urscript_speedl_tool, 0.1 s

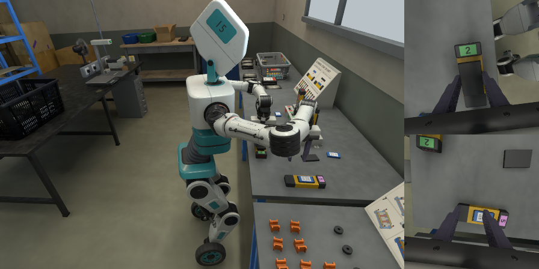R 397 658 803, 0 100 0, 99 0 -14, 51. L 288 727 1031, 0 100 0, -99 0 12, 48. Base. Camera 1595, -3 53 85, 100 6 0

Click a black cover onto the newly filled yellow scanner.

speedl(in_tool([0.000, 0.000, 0.000, 0.00, 0.00, 0.00]), a=5) # right
rq_move(153) # right
speedl(in_tool([-0.001, 0.000, 0.045, 0.00, 0.00, 0.00]), a=5) # left
rq_move(179) # left
set_base([0.000, 0.000, 0.00])
